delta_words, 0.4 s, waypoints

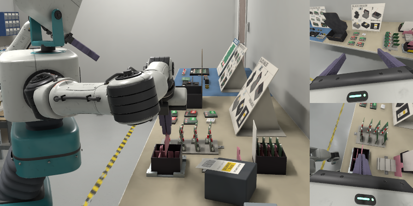R 28 346 1136, 7 81 58, 99 0 -12, 2. L -252 158 1570, 76 61 20, 25 0 -97, 128. Base. Camera 474, -1 22 97, 100 2 0

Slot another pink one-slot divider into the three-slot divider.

R left 1 down 15 near 1 close 2 B500500500
